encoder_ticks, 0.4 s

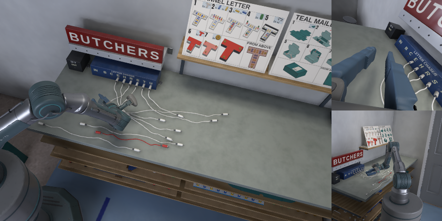R joints 58 56 88 71 79 25, 532 -361 99, 71 62 -35, 70 -70 17, 28. Torso joints 167. Base. Camera -294 -729 1255, 57 1 -82, 12 -99 7
2707,2687,3053,2854,2944,2336,28,167,0,0,2048

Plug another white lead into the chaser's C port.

2719,2751,2929,2612,3139,2292,31,167,0,0,2048
